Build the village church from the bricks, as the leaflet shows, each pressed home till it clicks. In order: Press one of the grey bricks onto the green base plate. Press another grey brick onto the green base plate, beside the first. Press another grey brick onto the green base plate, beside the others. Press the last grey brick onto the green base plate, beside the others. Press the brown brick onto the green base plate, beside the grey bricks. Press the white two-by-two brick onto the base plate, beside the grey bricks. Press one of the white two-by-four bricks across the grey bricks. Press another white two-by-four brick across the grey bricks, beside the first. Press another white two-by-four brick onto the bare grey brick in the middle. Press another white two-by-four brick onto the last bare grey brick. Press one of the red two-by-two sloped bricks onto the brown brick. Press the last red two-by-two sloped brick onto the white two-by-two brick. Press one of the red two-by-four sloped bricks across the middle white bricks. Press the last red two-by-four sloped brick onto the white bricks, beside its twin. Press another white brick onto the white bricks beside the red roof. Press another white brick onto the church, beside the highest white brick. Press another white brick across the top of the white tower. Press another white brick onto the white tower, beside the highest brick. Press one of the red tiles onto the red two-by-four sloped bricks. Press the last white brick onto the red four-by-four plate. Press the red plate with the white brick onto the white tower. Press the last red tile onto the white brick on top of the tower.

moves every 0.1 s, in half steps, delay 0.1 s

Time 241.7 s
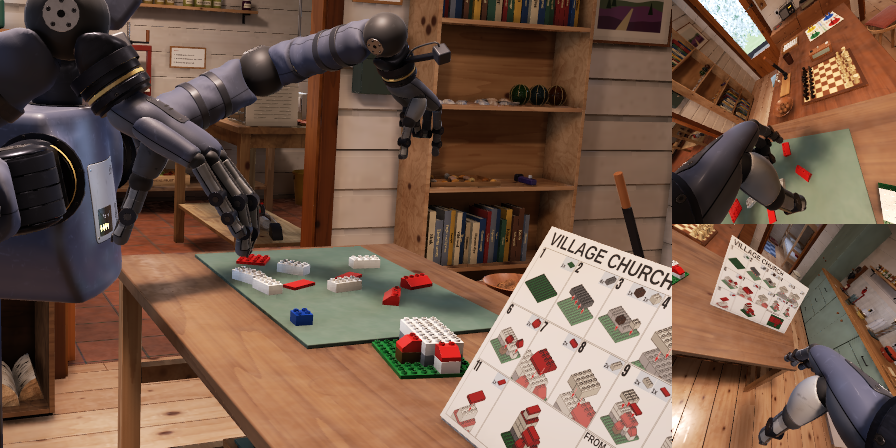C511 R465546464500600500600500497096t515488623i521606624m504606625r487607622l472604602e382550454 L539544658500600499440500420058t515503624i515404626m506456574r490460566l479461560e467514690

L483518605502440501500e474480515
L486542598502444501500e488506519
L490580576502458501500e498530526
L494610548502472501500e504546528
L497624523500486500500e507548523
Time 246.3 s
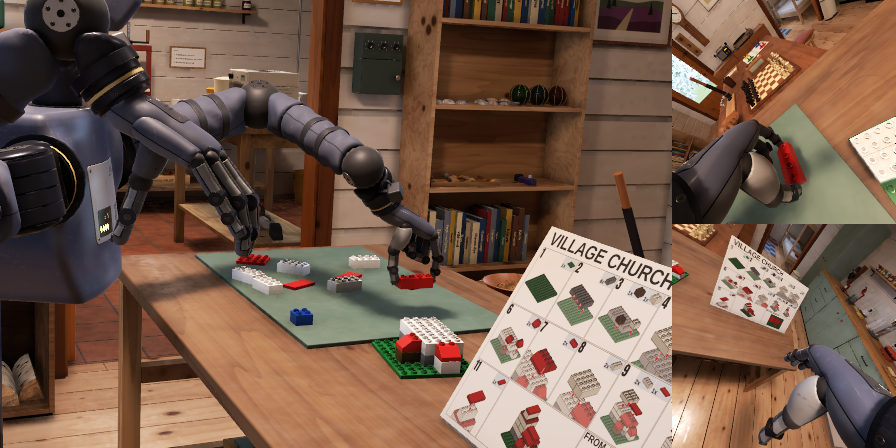C511 R465546464500600500600500497096t515488623i521606624m504606625r487607622l472604602e383551454 L540600650500600500404500471038t515488624i515416625m507455563r490458556l478458551e464531702

L511486443497556500500
L511486443497556500500e507494490
L511486443500556500500
L511486443500558500500
L511490443498558499500
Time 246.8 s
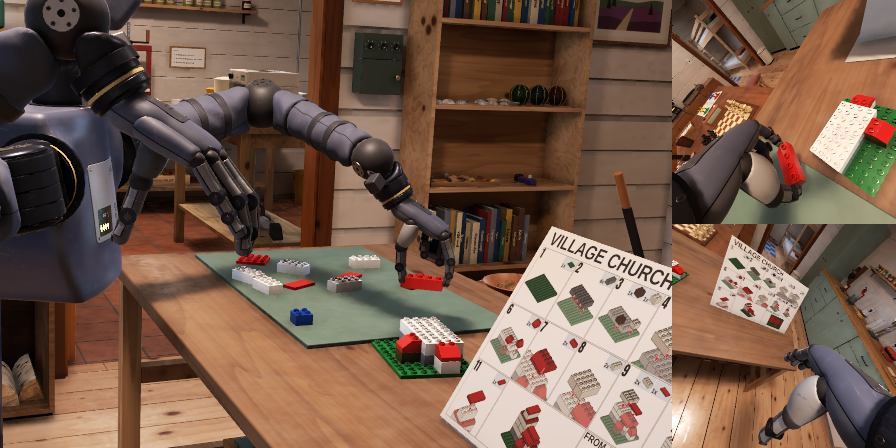C511 R465546464500600500600500497096t515488623i521606624m504606625r487607622l472604602e382550454 L543596634499600501403499523038t515488624i515416625m507455563r490458556l478458551e467530699

L511492443498558499500
L510496444500556500500t501472495r499499499
L511498443500556500500
L511500443498558499500
L511500443498558499500
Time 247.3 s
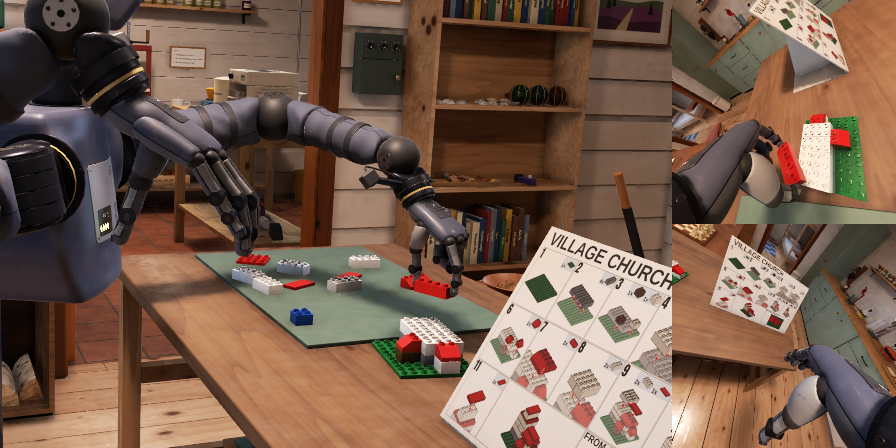C511 R465546464500600500600500497096t515488623i521606624m504606625r487607622l472604602e382551454 L546595617499600500432500573038t515488624i515416625m507455563r490457556l478458551e475537691

L511500446500558500500e532530449
Re496498499 L510502447500554500500
L508506453498546499500
L504516465498534499500
L504526478501524498500
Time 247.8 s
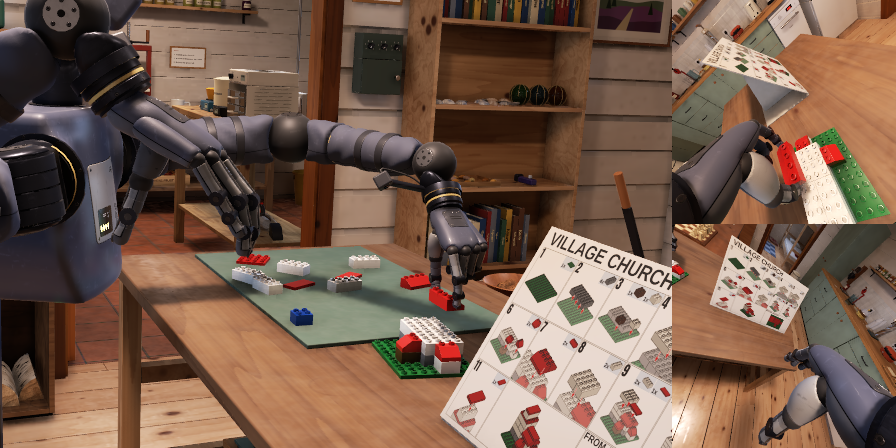C511 R465546463500600500600500497096t515488623i521606624m504606625r487607622l472604602e382550454 L549596605499600500468500595038t514488624i515416625m507455563r490457556l478458551e482544679

L503524490501512498500
L502516497500504500500
L499508502
L499502502
hold
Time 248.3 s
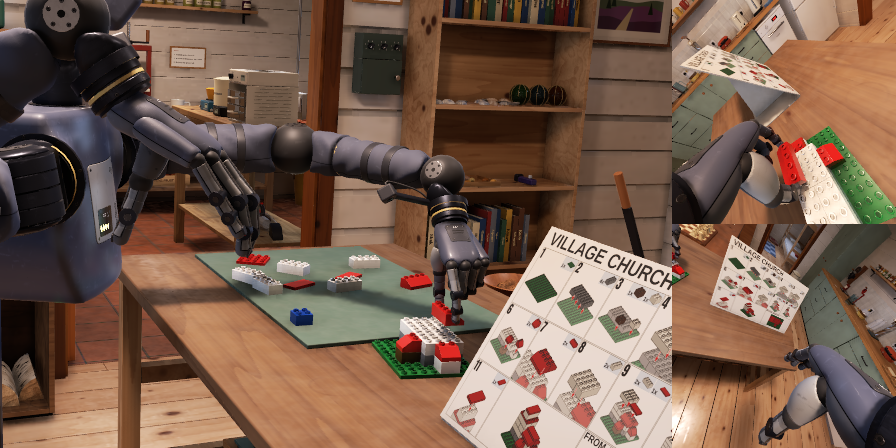C511 R465546464500600500600500497096t515488623i521606624m504606625r487607622l472604602e382550454 L549600602500600500476500597038t514488624i515416625m507455563r490457556l478458551e484548674

hold
hold
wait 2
L503512502499500502500
L505522504
L502526504500500503500
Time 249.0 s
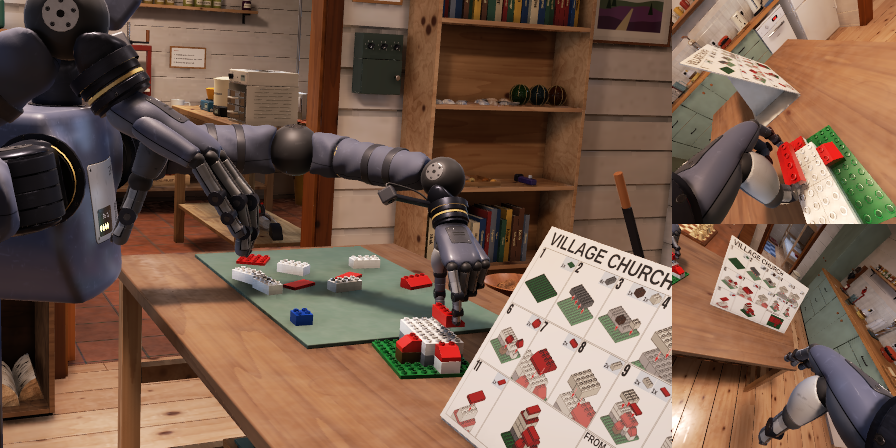C511 R465546464500600500600500497096t515488623i521606624m504606625r487607622l472604602e382550454 L550602603499600500476500597038t514488624i515416625m507455563r490457556l478458551e484549674

L500520503
L500514500500500500500
L500510500
L500510500
L500508500
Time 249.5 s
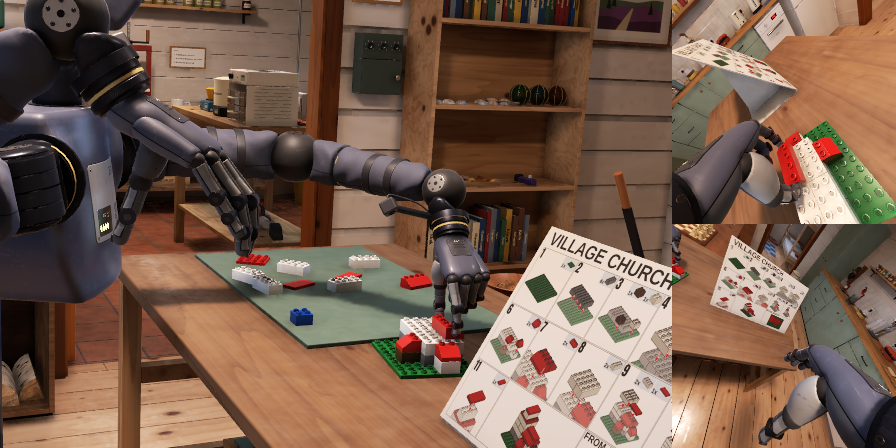C511 R465546464500600500600500497096t515488623i521606624m504606625r487607622l472604602e382550454 L550606603498600500476500597038t514488624i515416625m507455563r490457556l478458551e484552673

hold
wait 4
L500514500t503460489i505539490
L500524500502500501500t503455486i505544487
L500532500504500501500t503453485i505546486
L500538500506502502500
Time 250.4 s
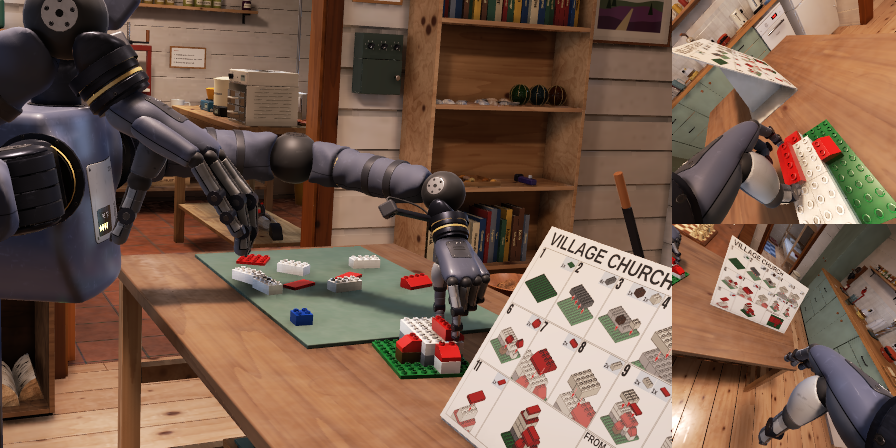C511 R464546464500600500600500497096t515488623i521606624m504606625r487607622l472604602e382550454 L550607603499600500476500597037t514488624i513417625m507455563r490457556l478458551e484553673

L502536501t506453485i508546486
L502534501503500502500
L503518502499500502500
L502504504494500501500e496498512
L502502504
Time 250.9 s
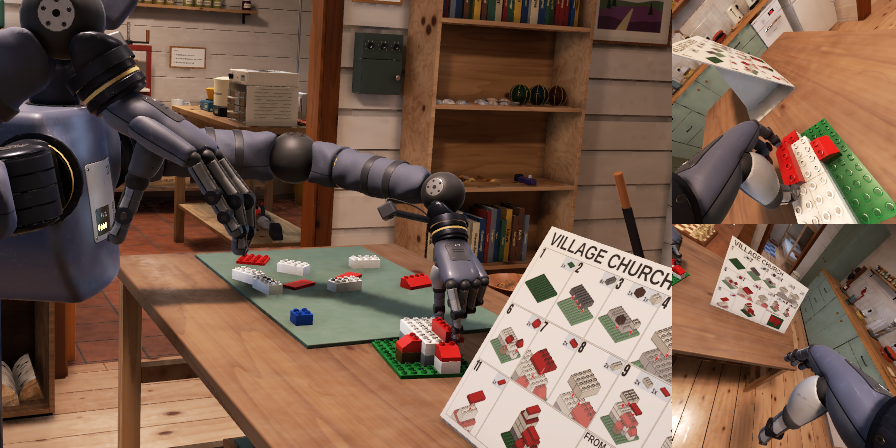C511 R464546464500600500600500497096t515488623i521606624m504606625r487607622l472604602e382550454 L549608603499600502476498597037t513488624i513417625m507455563r490457556l478458551e484553672

L502502501
hold
hold
L500500500t504457487i507544488
Lt504461489i507540490
Lt503464491i506538492
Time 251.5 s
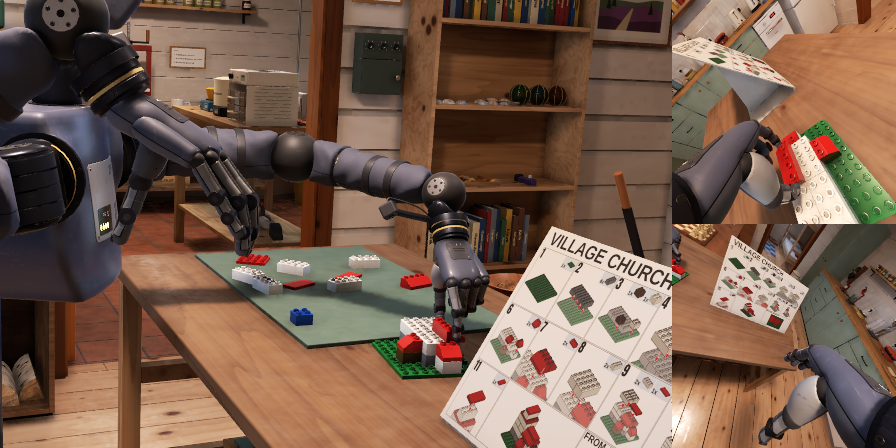C511 R465546464500600500600500497096t515488623i521606624m504606625r487607622l472604602e382550454 L550607603498600501476499597037t514488624i513416625m507455563r490457556l478458551e484552673

Lt503465492i506535493
L500500500t502467493i503534493
Lt502468493i503533493
Lt502469494i503532494
hold
L500500500497500500500
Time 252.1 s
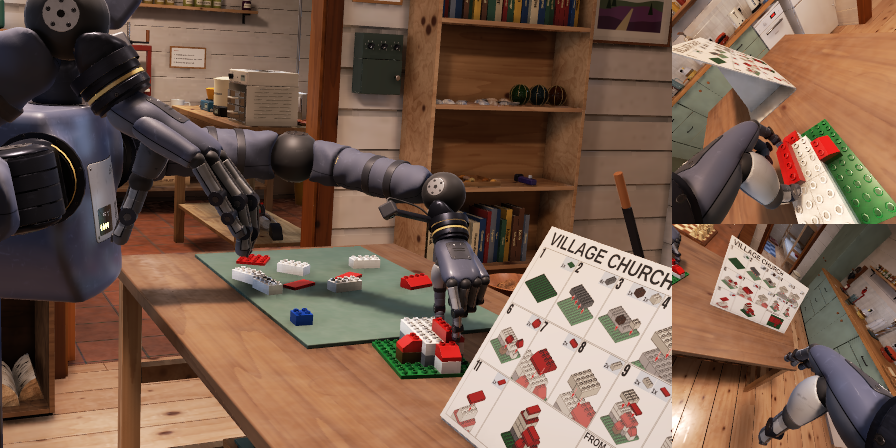C511 R465546464500600500600500497096t515488623i521606624m504606625r487607622l472604602e382550454 L550607603498600500476499597037t514488624i514416625m507455563r490457556l478458551e484552673

Lt503470494i504531494
hold
L500502500t503465492i504535492
L500510500t504455487i505545487
L500520500t504454486i505546486
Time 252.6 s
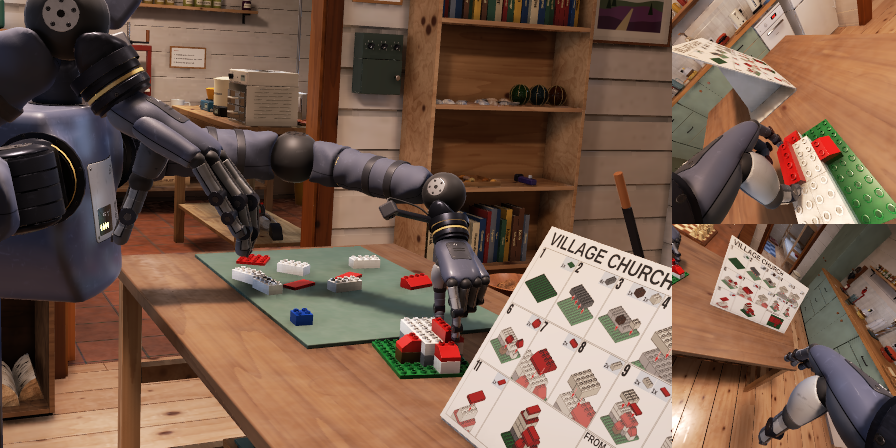C511 R465546464500600500600500497096t515488623i521606624m504606625r487607622l472604602e382550454 L550607603498600499476500597037t514488624i515416625m507455563r490457556l478458551e484552673

L500530500t505452485i506547485
L500540500500502503500
L500542500i505547485
L503538502498500503500t506452484
L503522502496500502500
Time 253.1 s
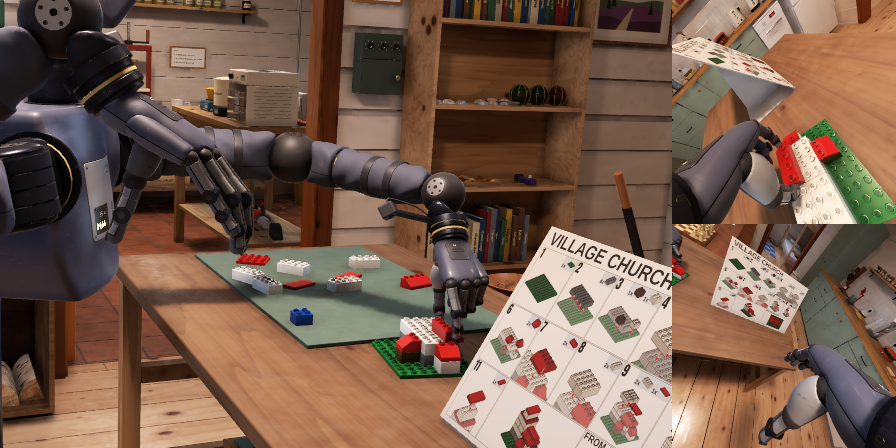C511 R463546464500600500600500497096t515488623i521606624m504606625r487607622l472604602e382550454 L549608603498600501476499597037t513488624i513417625m507455563r490457556l478458551e484553672

L503506502496500499500
L502502501
L502502501
hold
hold
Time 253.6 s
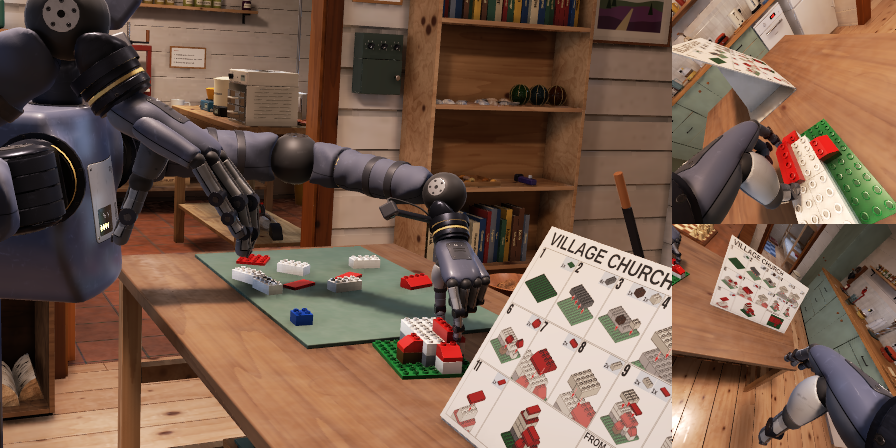C511 R465546464500600500600500497096t515488623i521606624m504606625r487607622l472604602e382550454 L550607603498600500476500597036t514487624i513415625m507455563r490457556l478458551e484553673

Lt505457487i508546487
L500500500t504461489i507542490
Lt503463490i506539491
Lt503465492i506537493
Lt502467493i504535493
L500500500t503468493i505534493
Lt502468493i504533493
Lt502469494i504533494
hold
Li504532494
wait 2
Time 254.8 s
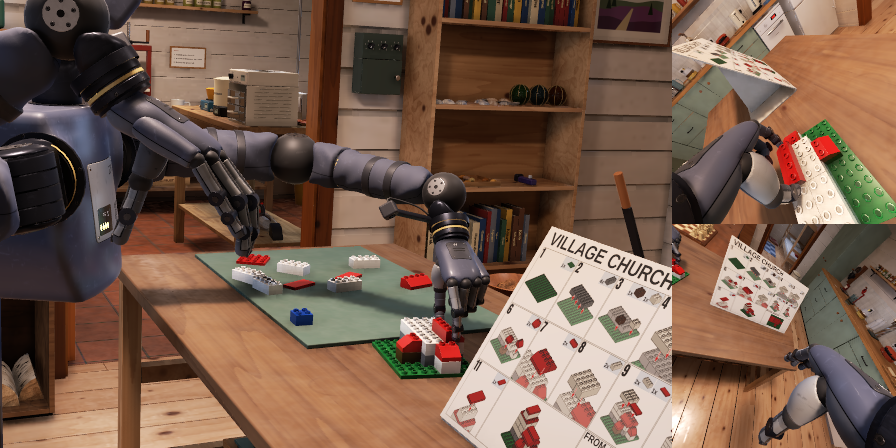C511 R465546464500600500600500497096t515488623i521606624m504606625r487607622l472604602e382550454 L550607603498600500476500597038t514488624i514416625m507455563r490457556l478458551e484553673

Lt502469494i503531494
L500502503
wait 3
L500500500500500500500t501484499i501516499
L500498500t500501500i500501500
L500496500t500501500i500498500
